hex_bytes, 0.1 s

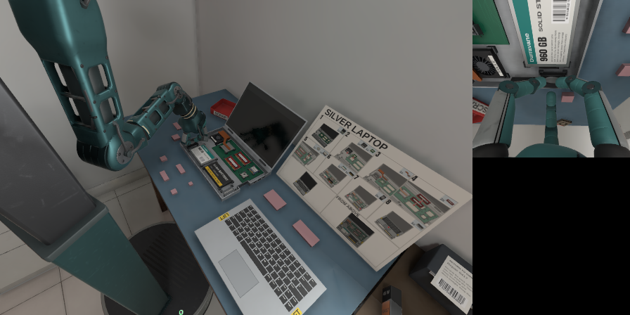R -136 588 651, -14 97 22, -99 -11 -11, 21, tips 0 -19 151, 15 9 150, -17 10 152. Base. Camera 1419, 6 72 69, 100 -8 0

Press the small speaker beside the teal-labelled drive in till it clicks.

8027F680F800800800D8D800800800800800800800800800800800800
